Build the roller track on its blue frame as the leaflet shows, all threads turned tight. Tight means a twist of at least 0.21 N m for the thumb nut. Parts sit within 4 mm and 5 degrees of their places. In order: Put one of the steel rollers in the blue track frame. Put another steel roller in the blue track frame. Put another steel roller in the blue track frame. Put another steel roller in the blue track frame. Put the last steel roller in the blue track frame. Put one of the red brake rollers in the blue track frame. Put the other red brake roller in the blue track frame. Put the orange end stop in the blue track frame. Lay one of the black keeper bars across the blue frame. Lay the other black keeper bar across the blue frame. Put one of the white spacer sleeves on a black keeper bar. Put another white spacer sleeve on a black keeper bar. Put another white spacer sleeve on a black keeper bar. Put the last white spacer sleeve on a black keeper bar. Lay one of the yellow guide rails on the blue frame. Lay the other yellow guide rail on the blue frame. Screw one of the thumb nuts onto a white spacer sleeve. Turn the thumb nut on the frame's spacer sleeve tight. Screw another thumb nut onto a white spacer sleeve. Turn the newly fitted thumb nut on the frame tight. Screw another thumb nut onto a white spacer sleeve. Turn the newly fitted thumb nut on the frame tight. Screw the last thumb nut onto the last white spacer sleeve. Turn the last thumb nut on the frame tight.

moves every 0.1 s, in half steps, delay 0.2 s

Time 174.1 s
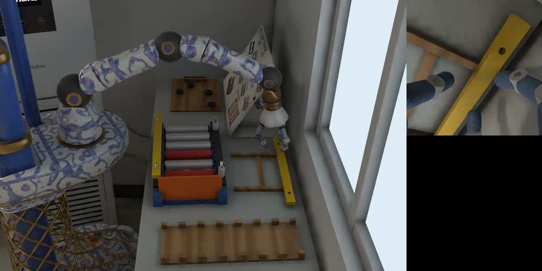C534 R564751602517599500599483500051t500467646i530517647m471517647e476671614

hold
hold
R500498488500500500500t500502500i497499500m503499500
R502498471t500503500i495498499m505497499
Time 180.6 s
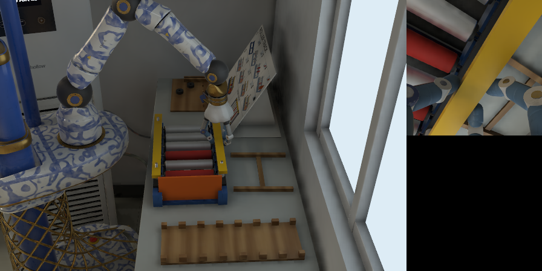C534 R514741593508600503600492505028t500475647i516512645m483512644e445633613

hold
hold
R502500499
hold
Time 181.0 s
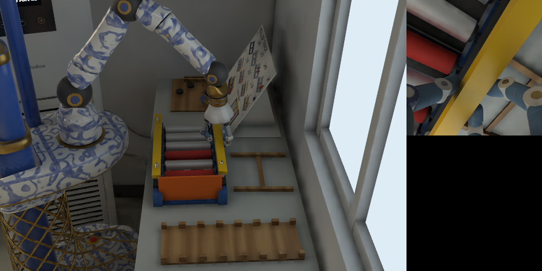C534 R514741593508600503600492505028t500475646i516512645m483512644e445633613

hold
R501498497
R499498498
R497500499
hold
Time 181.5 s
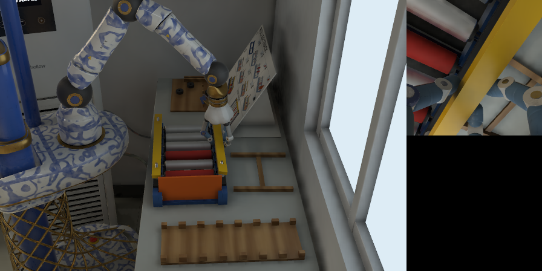C534 R514741593508600503600492505028t500475646i516511645m483512644e445633613

R497500502
R498498504
R498498504
R499500503
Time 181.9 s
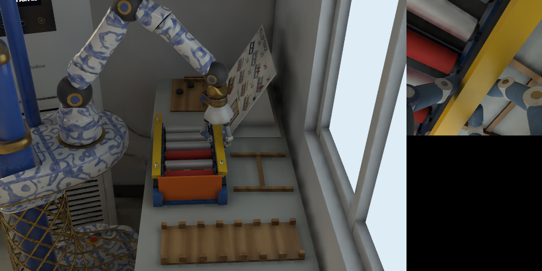C534 R514741593508600503600492505028t500476646i516512645m483512645e445633613

R501500502
hold
R503500501
hold
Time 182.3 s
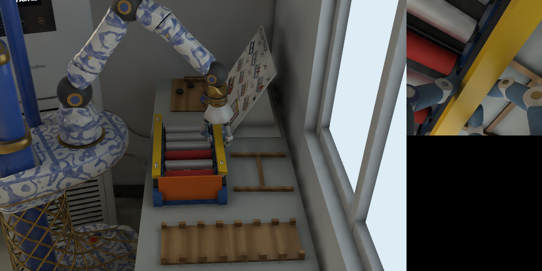C534 R514741593508600503600492505027t500475646i515512645m482512645e445633613

R503500498
R501500497
hold
R498502501
hold
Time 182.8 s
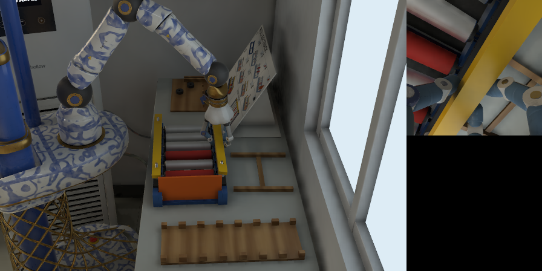C534 R514741593508600503600492505027t500475647i515511645m483511644e446633613

hold
hold
R500502500
R500504500
hold
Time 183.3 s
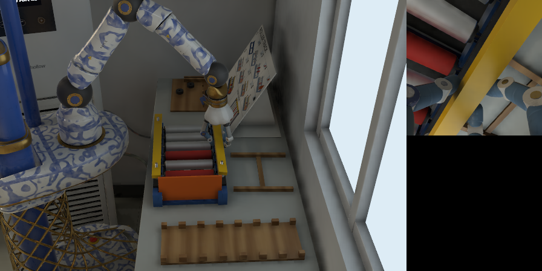C534 R514742593508600503600492505027t500475646i515511645m483511644e446633613

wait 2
Rt500504498i500497499m500498500
Rt500499499i505501501m495501501
Rt500493500i511504502m490504502
Rt500492501i513505502m489505502
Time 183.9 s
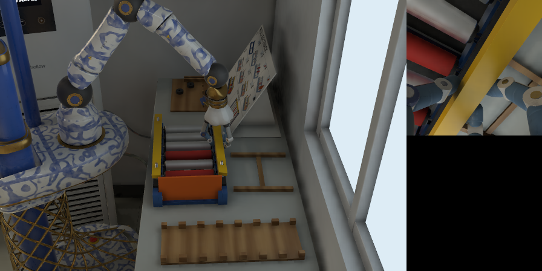C534 R514742593508600503600492505029t500474646i516512645m482512645e446634613

Rt500493500i511505501m492504501
Rt500497500i505503500
Ri502501500
hold
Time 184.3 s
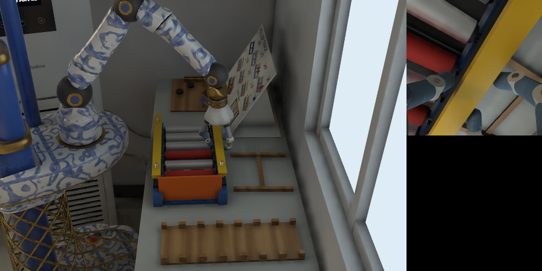C534 R514742593508600503600492505051t500466646i529517647m471517646e446634613

R500490500
R500472500
R498456520500496500500
R496446553498488501500
R496452585498480504500
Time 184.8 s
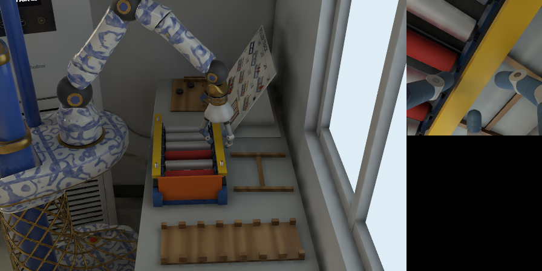C534 R514736596508600503599492507051t500466646i529517647m471517646e443632613

R495472604498476504500
R493494612499478503500
R492508615499480503500
R494516614499478503500
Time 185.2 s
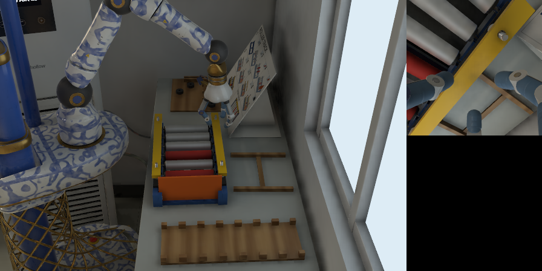C534 R513731618505600502597494523051t500466646i529517647m471517646e438630619

R494520614499474503500
R493522612499472503500
R493524612498472501500
R493526612499472503500e511524551
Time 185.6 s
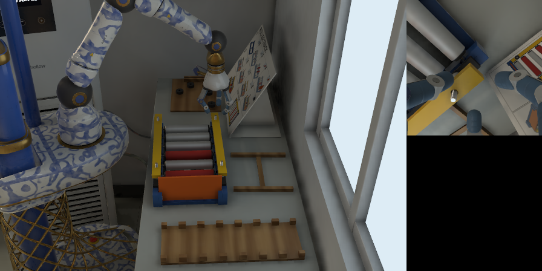C534 R512736642503600501591497541051t500466646i529517647m471517646e439632628

R495526611501474502500
R495526611501476502500
R494526610499476503500
R493528605498476501500
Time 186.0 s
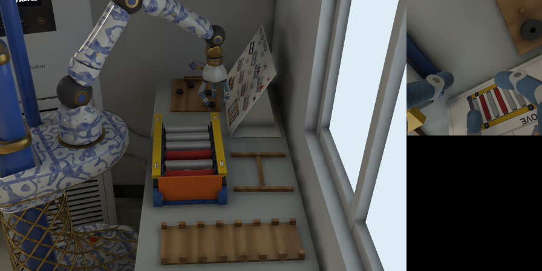C534 R510741665501600501582499557051t500466646i529517647m471517646e442638638

R494530598500478500500
R495530572501484502500
R497528539
R499522514502498499500
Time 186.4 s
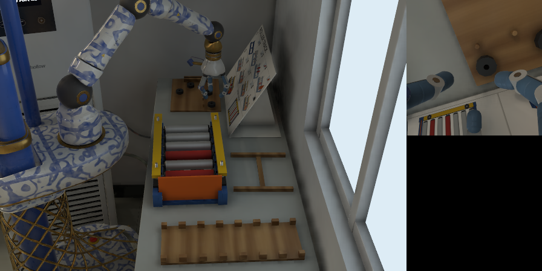C534 R509748683499600499573501568051t500466646i529517647m471517646e446647648

hold
hold
hold
hold
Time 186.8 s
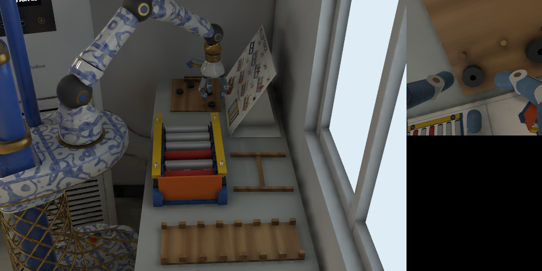C534 R509750684500600500573500568051t500466646i529517647m471517646e446648649

R499514498t500502500i498499500m502499500
R499526498t500503499i496498499m503498499
R499536498t500512497i485491495m515491495
R497538499t500503500i497498500m503499500
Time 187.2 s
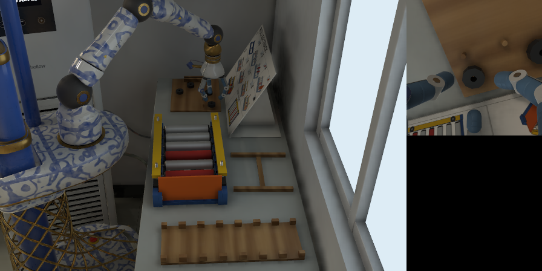C534 R509752684500600500573500568048t500468646i528516646m472516646e447649650

R497536499t500508498i490494497m510494497
R500528500t500497502i505503503m495503503
R502514499i505503502
hold
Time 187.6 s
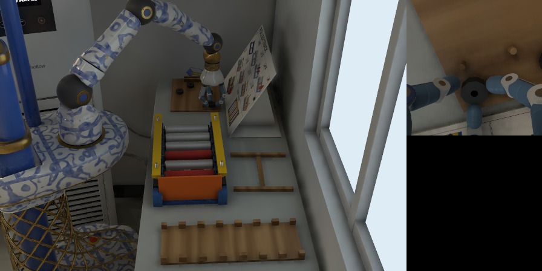C534 R509760683500600500573500568034t500474646i521512646m479512645e449652651

hold
hold
Rt500505500i496497500m505497500
hold
Rt500505500i495497500m505497500
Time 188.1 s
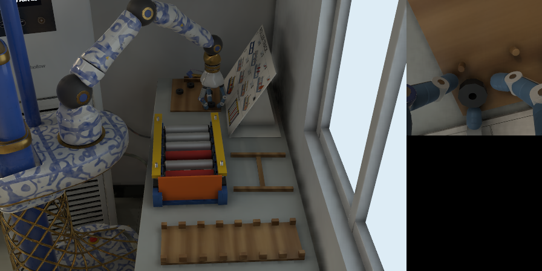C534 R509760683500600500573500568040t500472647i525514647m476514647e449652651

Rt500505500i495498500m505497500
Rt500505500i495498500
Rt500503499i496498498m505497498
Rt500505497i493496496m508496496
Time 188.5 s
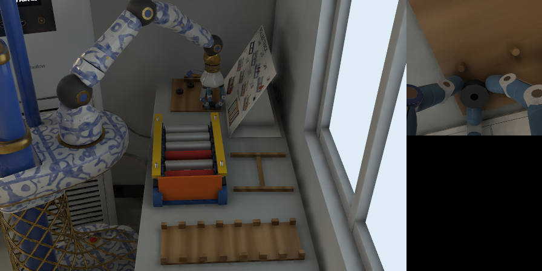C534 R509760683500600500573500568028t500478647i520512647m481511647e449652651

hold
R500490500
R500474500i494497498
R500460484500496500500
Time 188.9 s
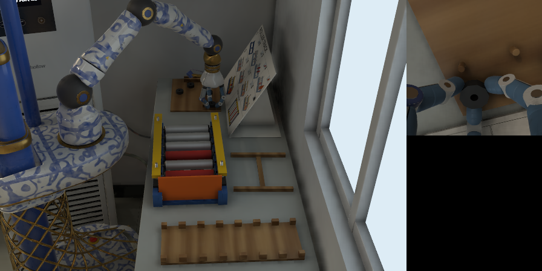C534 R509759683500600500573500568026t500479646i519511646m482510647e449652651

R503454457500488500500
R504450431500478500500
R505448416500470500500
R504448410498466501500
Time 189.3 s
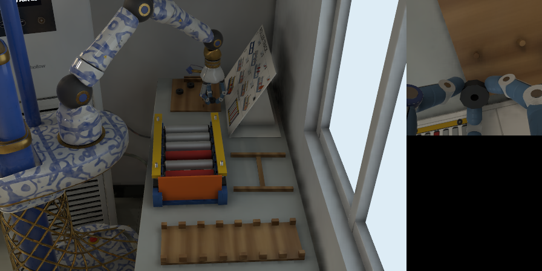C534 R510749673500600500565499576027t500479646i519511646m482511646e447645645

R504448406498464501500
R505448405498464501500
R505452407500462500500
R505456407500464500500
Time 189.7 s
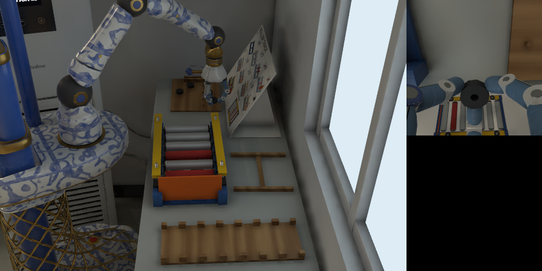C534 R510740656500600500547500588026t500479646i519511646m482511646e444636632

R505462407498468501500
R504470403498472501500
R506480398498472501500
R506488393498472501500
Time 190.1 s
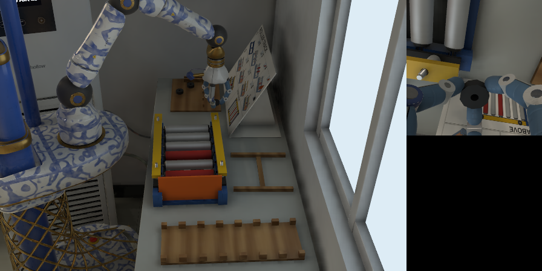C534 R511732637500600501524500597026t500479646i519511646m482511646e440631621

R505492396500474500500
R504492399500474500500
R503492401499468498500
R505492400497464499500
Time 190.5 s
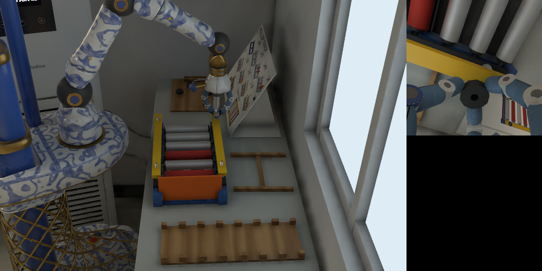C534 R512729612500600501502499600026t500479646i519511646m482511646e440629612

R506490398498462501500
R506490393498464501500
R506490390500466500500e508506466
R504488390500466500500
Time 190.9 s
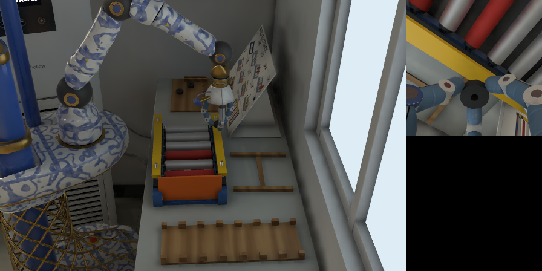C534 R513728593500600500478500598026t500479646i519511646m482511646e440630604

R505488391500466500500
R504490399499466498500t500504499i493497497m506495497
R503494413499468498500
R504498435497476499500
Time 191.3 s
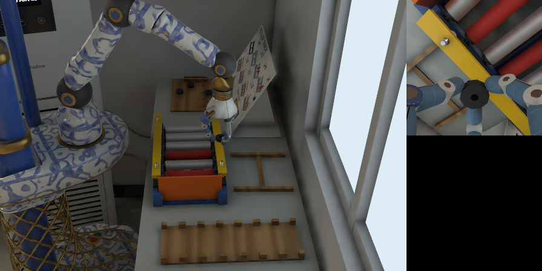C534 R514726571499600501455499589027t500479646i519511646m482510646e443632595

R503504457
R501504478
R500502491500500500500
hold
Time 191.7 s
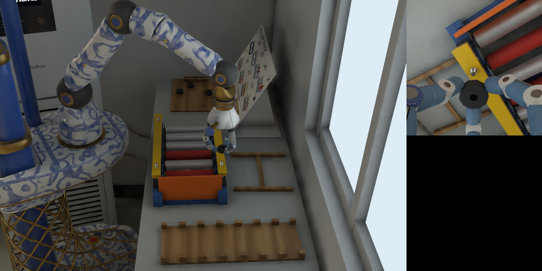C534 R514726561500600500446500584027t500478646i519511646m482510646e444634591

hold
Ri495497498m507497497
R499506503499500498500
R499520503
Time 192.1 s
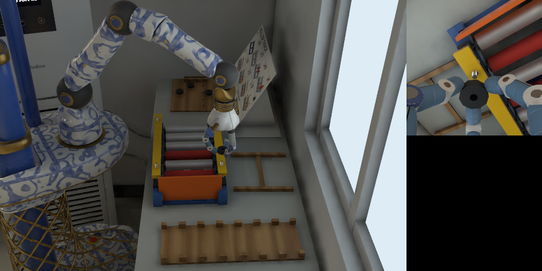C534 R514726560500600500446500584027t500478646i519511646m482510646e445634591

R499528503498500497500
R498528501
R498524501
R500520500
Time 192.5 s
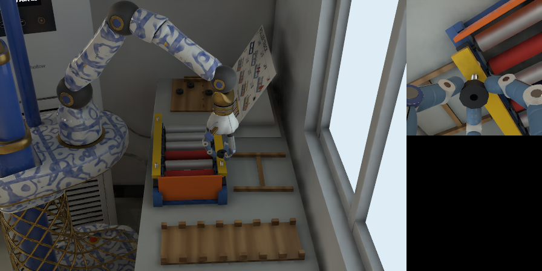C534 R514731561501600499446502584027t500478646i519510646m482510646e445634591

R502516499501500497500
R500514500
R498510501
hold
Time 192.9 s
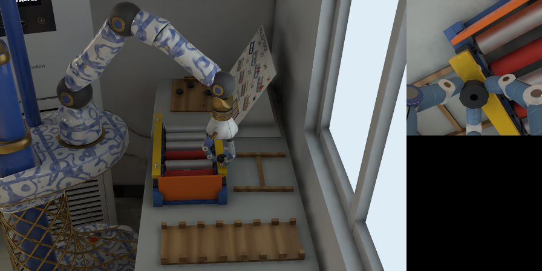C534 R514735561503600499446502584027t500478646i519510646m482510646e446635590

R500502500
hold
hold
R500504500t500507497i491495496m510494495
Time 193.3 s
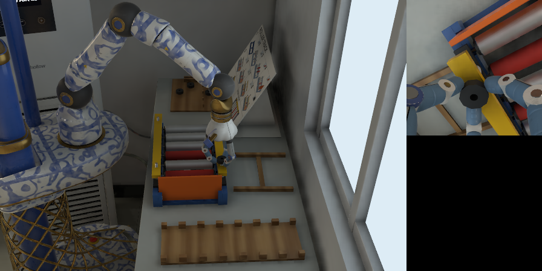C534 R514736561502600499446502584027t500478646i519510646m482510646e446635590

R500508500500504500500t500508497
R500506500501518502500
R500502500501536502500m510494495
R500502500502566499500i490496496
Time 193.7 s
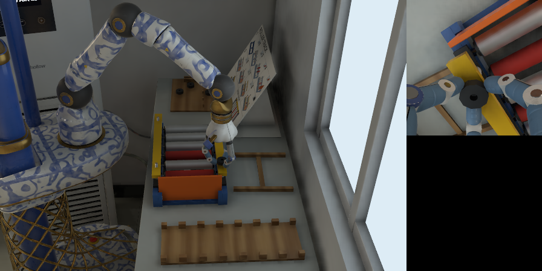C534 R514737561502600499453501588026t500479646i519510646m482510646e447636590

R500502500502594499500t500508497
R500502500503608501500
R500502500503612501500
R500502500502612499500
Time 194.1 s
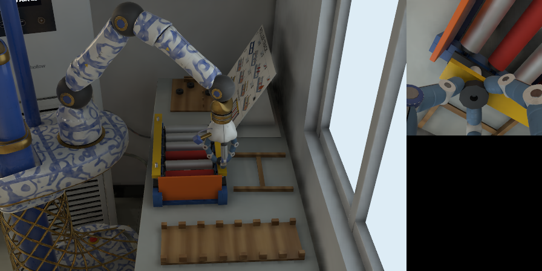C534 R514737561502600499508500600026t500479646i519510646m482510646e448636593

R500502500502612499500e512506530
R500502500503612501500
R500502500503614501500
R498502501503614501500
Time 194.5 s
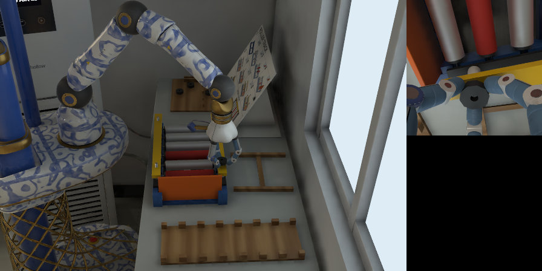C534 R514737561502600499578499563026t500479646i519510646m482510646e451637599

R498502501502612499500
R500502500502612499500
R500502500503612501500
R500502500503612501500e517514530
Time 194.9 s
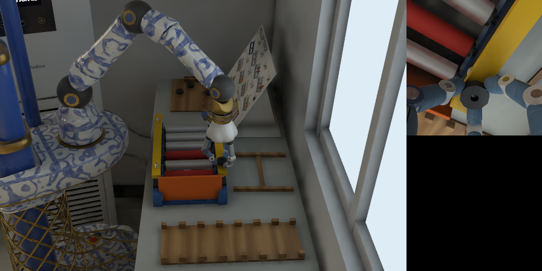C534 R514736561502600499597498477026t500480646i519510646m482511646e453639604

R498504501502612499500
R498504501502612499500
R498504501503612501500
R500504500503612501500i489496496m510492495
